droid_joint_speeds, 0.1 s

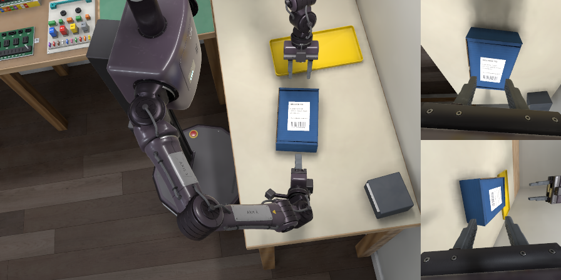R joints 86 56 -130 84 -3 57 -41, 475 -177 149, -8 90 -43, -4 42 90, 50. L joints 90 57 -101 112 -58 8 61, 447 129 200, 3 -42 -91, 100 8 0, 50. Torso joints 869. Base. Camera 466 -683 1561, -19 36 -91, 98 17 -14

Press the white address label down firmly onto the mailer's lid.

done
